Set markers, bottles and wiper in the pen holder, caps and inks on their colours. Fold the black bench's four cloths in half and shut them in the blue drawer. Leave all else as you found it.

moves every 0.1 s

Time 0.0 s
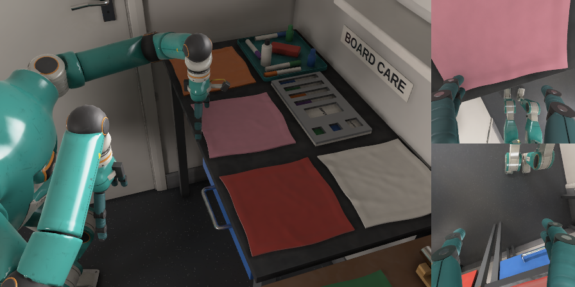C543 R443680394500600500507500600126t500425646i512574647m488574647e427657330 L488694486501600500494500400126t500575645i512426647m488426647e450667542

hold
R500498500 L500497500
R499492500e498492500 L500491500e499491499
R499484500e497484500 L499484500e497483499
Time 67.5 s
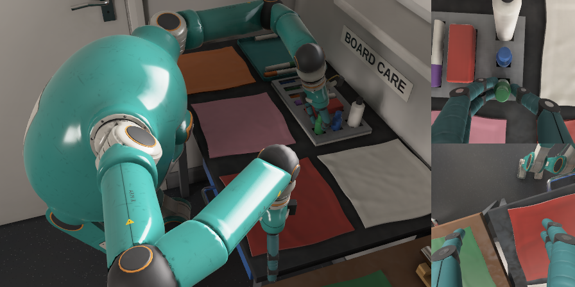C543 R527686373500600500495500600126t500425646i512574647m488574647e477624318 L574691479530595510531500405020t500519646i512484647m488482647e539641546

L499505500
L500503500
hold
Li500507498m500510496
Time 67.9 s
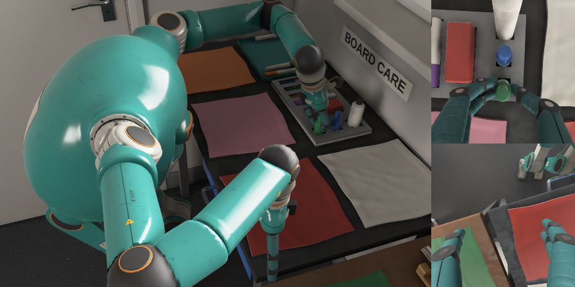C543 R527686373500600500495500600126t500425646i512574647m488574647e477624318 L574692479530595510531500405020t500519646i512484647m488482647e539642546

Lt500490497m500511496
Lt500492497i500506498m500508497
L500501500t500497499i500502499m500503499
Lt500501500i500499500m500499500
Lt500502500i500497500m500497500
Lt500503500i500496500m500496500
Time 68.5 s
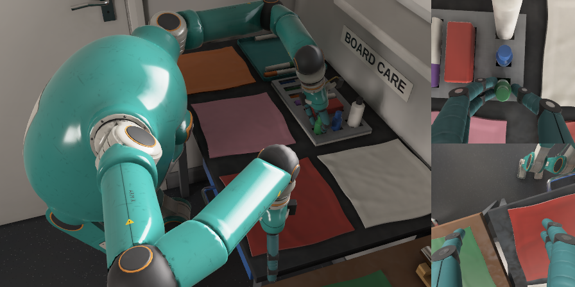C543 R527686373500600500495500600126t500425646i512574647m488574647e477624318 L574692479529595510531500405024t500521646i512482647m488480647e539642546

Lt500504500i500495500m500495500
Lt500508500i500490500m500492500
Lt500506500i500492500
Lm500496500
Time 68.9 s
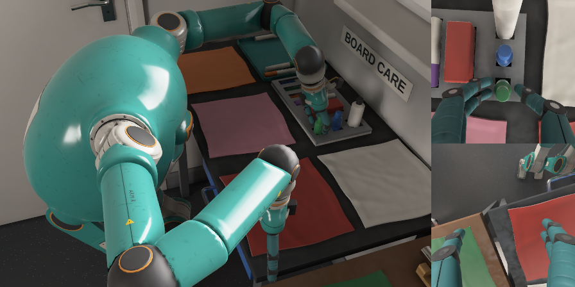C543 R527686373500600500495500600126t500425646i512574647m488574647e477624318 L574692479529595510531500405038t500528646i512473647m488473647e539642546

hold
hold
hold
L499494500
L499487500
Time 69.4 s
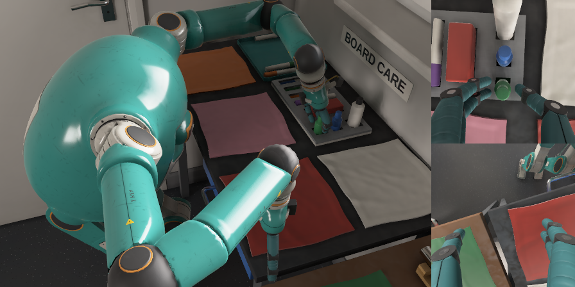C543 R527686373500600500495500600126t500425646i512574647m488574647e477624318 L574690479530595510531500405040t500529646i512472647m488472647e539642546

L498481499
L497478499
L497476500
L497477502i500501500
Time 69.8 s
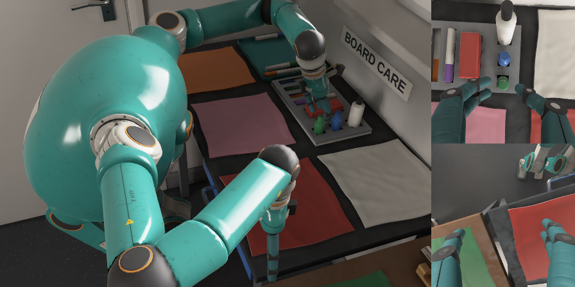C543 R527686373500600500495500600126t500425646i512574647m488574647e477624318 L572680479530595510531500405040t500529646i512472647m488472647e540637545

L497482513499500502500
L497487526499500504500t500499500m500501500
L496495536499499505500
L496500541498499505500i500501500
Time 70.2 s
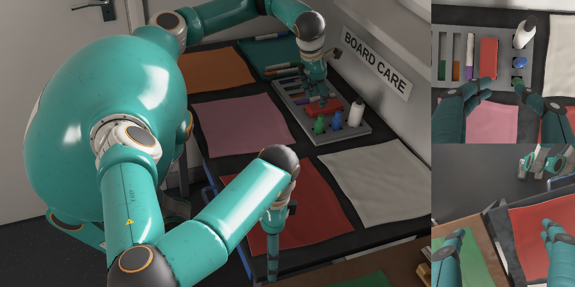C543 R527686373500600500495500600126t500425646i512574647m488574647e477624318 L570676491524597508532500405039t500528646i512473647m488473647e535634554

L496502541498500505500t500499500m500501500
L496502541499500505500t500498500e474494534
L496503541499499505500i500501500m500502500
L496502542499499505500
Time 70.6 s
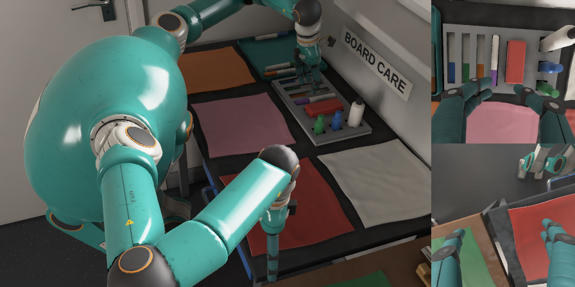C543 R527686373500600500495500600126t500425646i512574647m488574647e477625318 L568677509517598506532500405036t500526646i512474647m488474647e523632569

L497502542498499505500i500502500
L497502542498499505500t500499500i500501500
L496502542499500505500i500502500m500501500
L496502542499500505500t500498500i500501500
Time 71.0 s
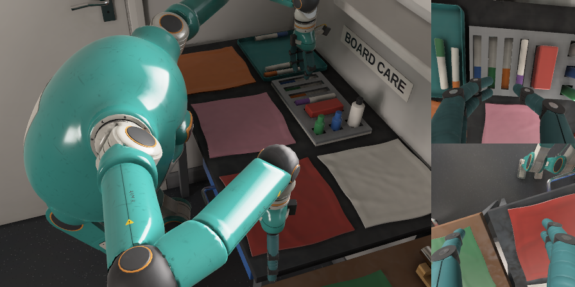C543 R527686373500600500495500600126t500425646i512574647m488574647e477625318 L566678528510599503533500405033t500525646i512475647m488475647e510630579

L497503541498499505500i500502500m500502500
L497503541498499505500i500501500m500501500
L496502541499499505500i500502500m500502500
L496503541499499505500i500501500
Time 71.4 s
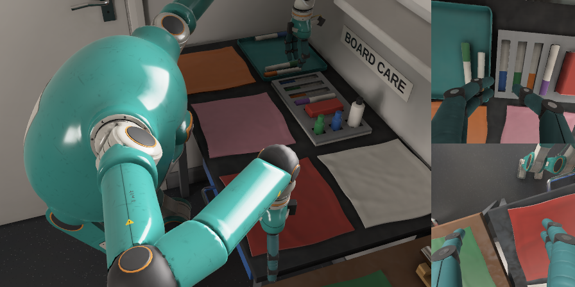C543 R527686373500600500495500600126t500425646i512574647m488574647e477625318 L564679546502600500534500406030t500524646i512477647m488477647e500627584

L496504537
L496505534t500498500
L496506533t500499500i500501500
L496507531
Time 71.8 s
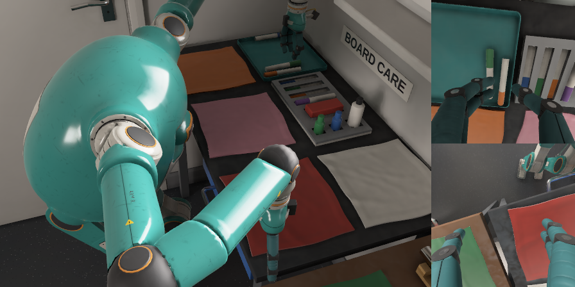C543 R527686373500600500495500600126t500425646i512574647m488574647e477625318 L562682562500600500534500406029t500523646i512478647m488478647e492624587

L497511526
L498514520
L499516511
L499515504
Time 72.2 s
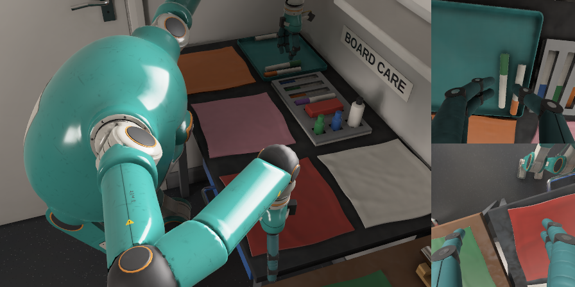C543 R527686373500600500495500600126t500425646i512574647m488574647e477625318 L561688569500600500534500406028t500523646i512478647m488478647e489623588

L499512500
L500509499
hold
hold
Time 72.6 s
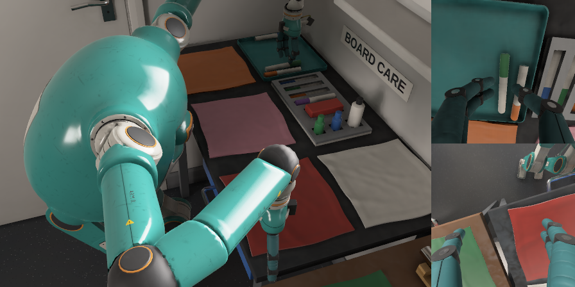C543 R527686373500600500495500600126t500425646i512574647m488574647e477625318 L561691569500600500534500406028t500523646i512478647m488478647e489623588

hold
L500503501t500499500i500501500m500501500
L500506502i500501500
L499508502t500496498i500503499m500503499
L499508501t500499500i500500501m500501500
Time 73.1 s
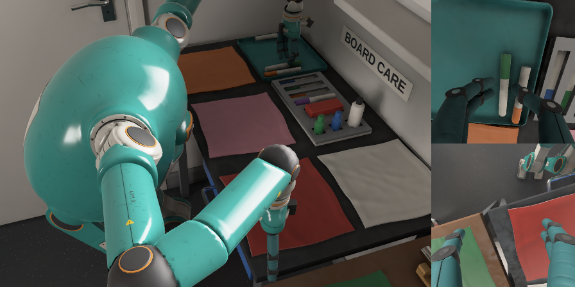C543 R527686373500600500495500600126t500425646i512574647m488574647e477625318 L560693569500600500534500406026t500522645i512479646m488479647e489624588

L500509501t500496499i500503499m500503499
L500509500t500493499i500505499m500505499
L500507500t500501500i500501500m500501500
L500505500i500499501
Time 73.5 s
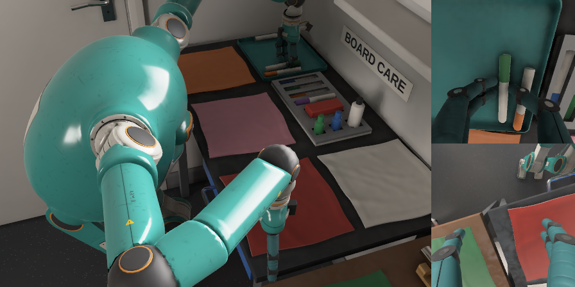C543 R527686373500600500495500600126t500425646i512574647m488574647e477625318 L560697569500600500534500406018t500517644i512483646m488482646e489624588

Lm500498501
hold
Li500499500
hold
Lt500497501i500505500m500504500
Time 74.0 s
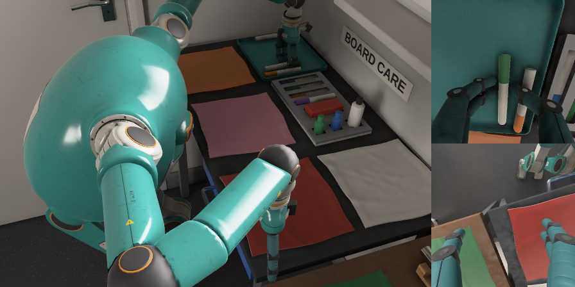C543 R527686373500600500495500600126t500425646i512574647m488574647e477625318 L560698569500600500534500406024t500521645i512480647m488481647e489625588

Lt500496501m500505500
Lt500496500i500505500m500505500
Lt500494500i500506500m500505500
Lt500499500i500506500m500505500
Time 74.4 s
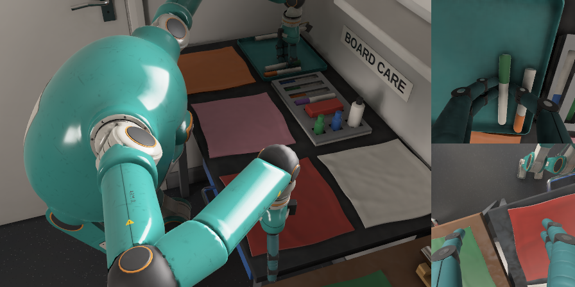C543 R527686373500600500495500600126t500425646i512574647m488574647e477625318 L560698569500600500534500406015t500517646i512485647m488485647e489625588

Lt500498499i500502499m500501499
Lt500493497i500505498m500504498
Lt500487495i500507496m500507497
Lt500485494i500510496m500509496
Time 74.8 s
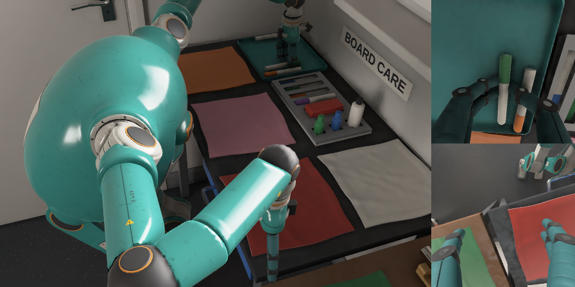C543 R527686373500600500495500600126t500425646i512574647m488574647e477625318 L560698569500600500534500406014t500516645i512486647m488486646e489625588

hold
Lm500510496
hold
hold
L500494500
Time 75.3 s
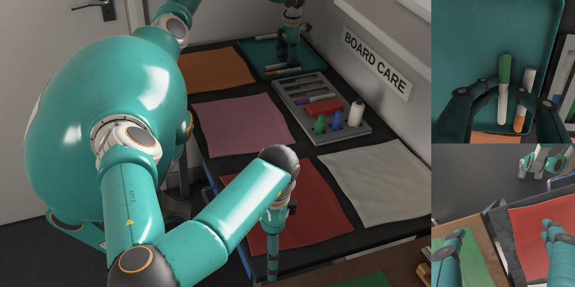C543 R527686373500600500495500600126t500425646i512574647m488574647e477625318 L560697569500600500534500406013t500516645i512486647m488486646e489625588

L500488500
L500483500
L500480499
L500479498
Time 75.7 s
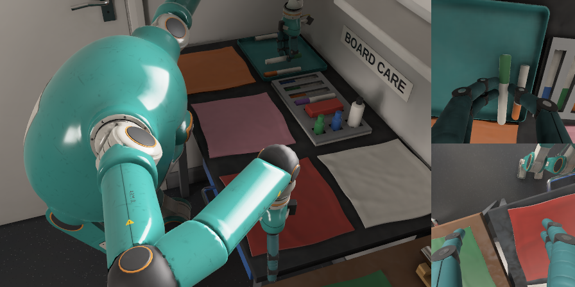C543 R527686373500600500495500600126t500425646i512574647m488574647e477625318 L560690569500600500534500406013t500516645i512486647m488486646e488623588

L500481496500498500500
L500487495500491501500
L500493495500485501500
L500497495500483500500
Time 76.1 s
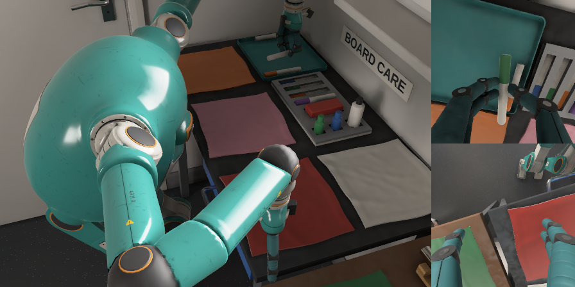C543 R527686373500600500495500600126t500425646i512574647m488574647e477625318 L560685567500600500548500413013t500516645i512486647m488486646e489623588

L499498494500483500500
L499498494500483500500
L500499493500483500500
L500499493500483500500
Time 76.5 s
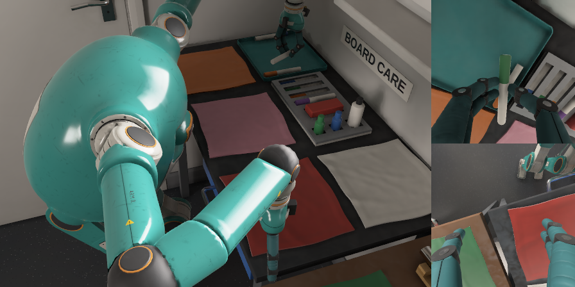C543 R527686373500600500495500600126t500425646i512574647m488574647e477625318 L560684564500600500570500428013t500516645i512486647m488486646e489623588

L499499493500482500500
L499499493500482500500
L500499492500483500500
L500499492500483500500
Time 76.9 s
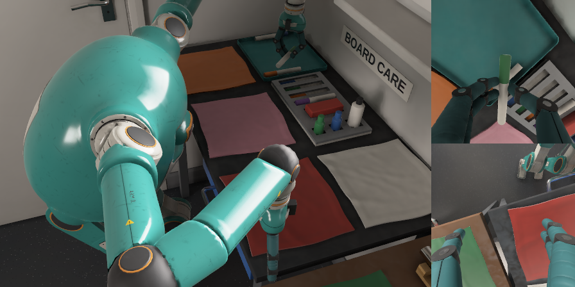C543 R527686373500600500495500600126t500425646i512574647m488574647e477625318 L560683561500600500586500449013t500516645i512486647m488486646e490623587

L499499492500482500500
L499499493500482500500
L500499493500483500500e503497498
L500499493500483501500
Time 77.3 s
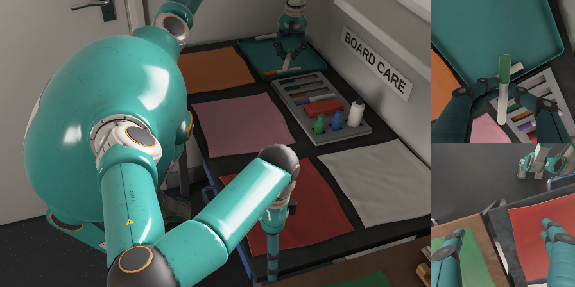C543 R527686373500600500495500600126t500425646i512574647m488574647e477625318 L560683558500600500597500475013t500516645i512486647m488486646e491623587

L500498493500483500500
L499500493500483500500
L499499493500482500500
L500499493500482500500
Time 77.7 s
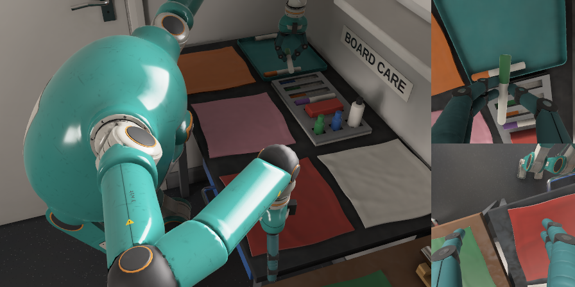C543 R527686373500600500495500600126t500425646i512574647m488574647e477625318 L560682554500600500600500502013t500516645i512486647m488486646e492623587

L500499493500483500500
L500500493500483500500
L501500493500483500500
L502500493500483500500
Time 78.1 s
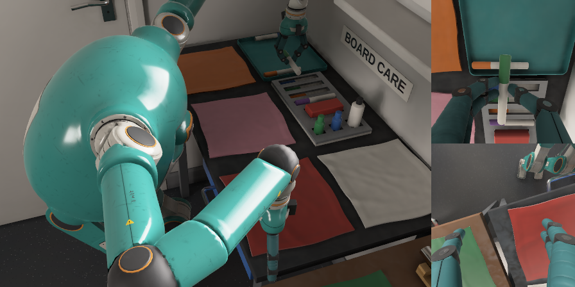C543 R527686373500600500495500600126t500425646i512574647m488574647e477625318 L560682551500600500596500528013t500516645i512486647m488486646e493624586

L502500493500483500500
L502500494500482501500
L502500494500483501500
L503501494500483500500i500511496m500509497
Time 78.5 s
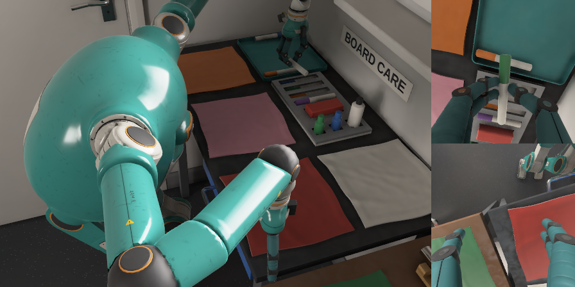C543 R527686373500600500495500600126t500425646i512574647m488574647e477625318 L561682548500600500585500552013t500516645i512486647m488486646e496625586

L503501494501483500500
L503501494500483500500
L504501494500482500500
L504501494500482500500
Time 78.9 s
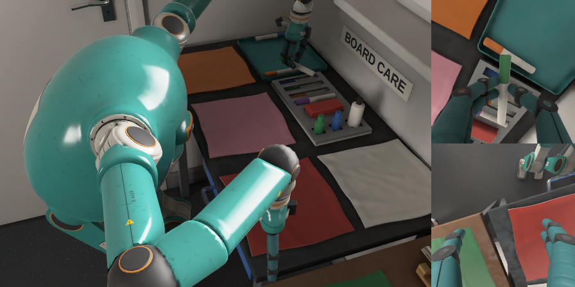C543 R527686373500600500495500600126t500425646i512574647m488574647e477625318 L563683546500600500568500573013t500516645i512486647m488486646e498626585

L504500494500483500500
L503500494500483500500
L503501494500483500500
L504501494500483500500
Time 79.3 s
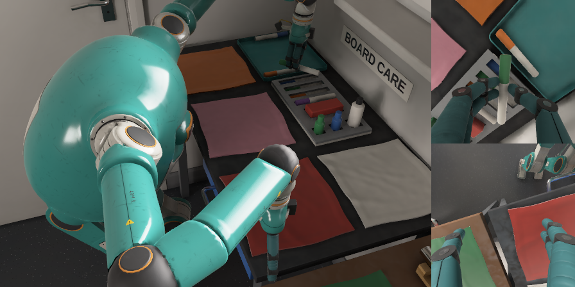C543 R527686373500600500495500600126t500425646i512574647m488574647e477625318 L564683543500600500546500589013t500516645i512486647m488486646e501627584

L505501493501482500500
L504501494501482500500
L503501494500483500500
L503501494500483500500
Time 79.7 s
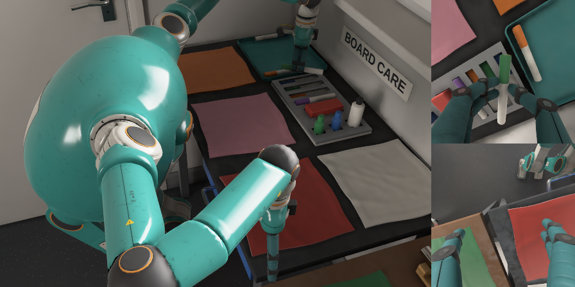C543 R527686373500600500495500600126t500425646i512574647m488574647e477625318 L566684540500600500521500598013t500516645i512486647m488486646e504629583

L504501494500483500500
L504501495500482500500
L504502495500482500500
L503502495500483500500e504498497
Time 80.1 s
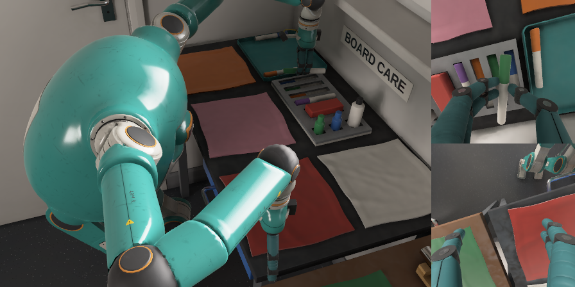C543 R527686373500600500495500600126t500425646i512574647m488574647e477625318 L568684538500600500494500600013t500516645i512486647m488486646e507630581

L503502495500483500500
L502502496500483500500
L502504497500484500500
L502508496500490500500
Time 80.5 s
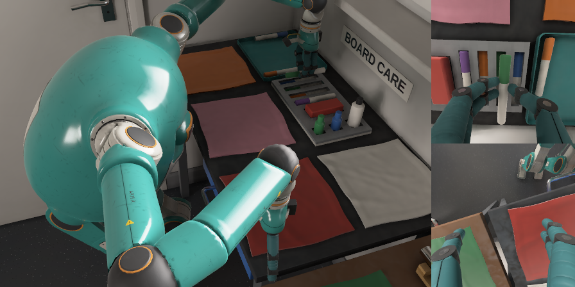C543 R527686373500600500495500600126t500425646i512574647m488574647e477625318 L569686536500600500470500595013t500516645i512486647m488486646e508630580

L503513496
L502514497
L500513499
L499510500
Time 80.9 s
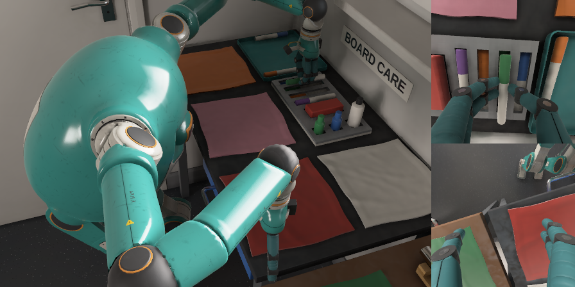C543 R527686373500600500495500600126t500425646i512574647m488574647e477625318 L569692535500600500469500595013t500516645i512486647m488486646e509632580

L500507500
L500504500
L500501500
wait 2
L499501499
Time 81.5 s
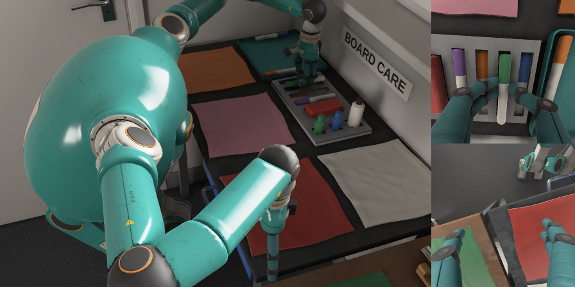C543 R527686373500600500495500600126t500425646i512574647m488574647e477625318 L569693535500600500469500595013t500516645i512486647m488486646e509633580

L498503499
L499505499
L500505500
L500505500
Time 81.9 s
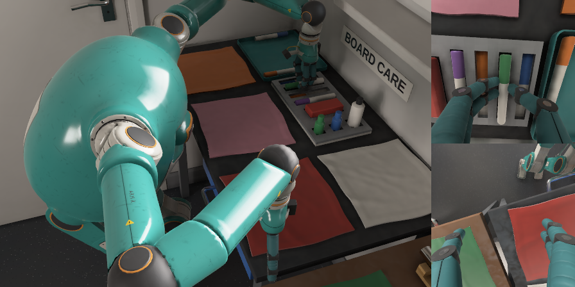C543 R527686373500600500495500600126t500425646i512574647m488574647e477625318 L569695535500600500469500595013t500516645i512486647m488486646e509633580

L500504500
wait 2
Lt500490497i500508497m500507498
Lt500497499i500503499m500502499
Lt500501500i500499500m500499500
